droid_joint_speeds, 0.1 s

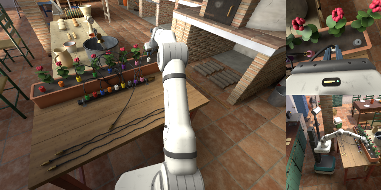R joints 12 49 56 14 42 -25, 869 -128 979, 58 5 -81, 9 -100 0, 13. Torso joints 413. Base. Camera 3 131 1446, 68 -16 -71, -23 -97 0

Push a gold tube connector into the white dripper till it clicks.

[0.01, -0.02, 0.14, 0.11, -0.15, -0.10, 1.00, 0.000, 0.000, 0.000, 0.00]
